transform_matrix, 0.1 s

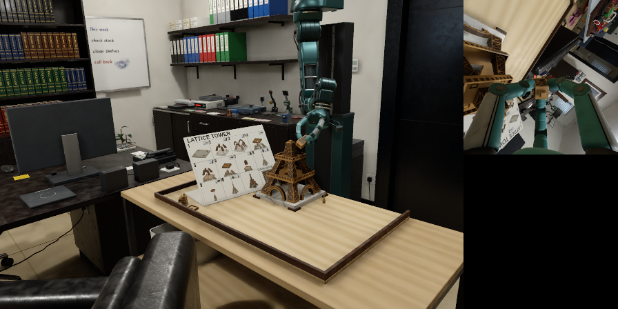R 423 247 279, 82 7 -57, 56 7 82, 22, tips 0 -20 152, 17 10 151, -16 9 152. Base. Camera 1519 1058 594, -64 -72 -26, -74 67 -4
matrix: -0.097 0.561 0.822 0.423 0.995 0.074 0.066 0.247 -0.024 0.824 -0.566 0.279; gripper: 0.022; thumb: 0.000 -0.020 0.152; index: 0.017 0.010 0.151; middle: -0.016 0.009 0.152
base: 0.000 0.000 0.000

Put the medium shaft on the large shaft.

matrix: 0.168 0.562 0.810 0.422 0.974 -0.223 -0.047 0.234 0.154 0.796 -0.585 0.291; gripper: 0.008; thumb: 0.000 -0.005 0.145; index: 0.000 -0.003 0.141; middle: 0.001 -0.002 0.142
